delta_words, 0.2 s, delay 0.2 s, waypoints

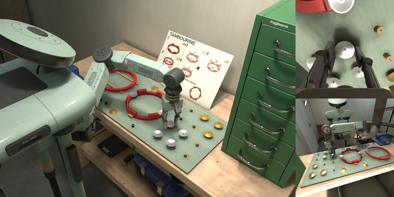R 117 876 946, 0 100 0, 96 0 28, 43. Base. Camera 929, 1 62 79, 100 -1 0

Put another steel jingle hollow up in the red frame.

R left 1 up 39 away 24 close 3 B499500500
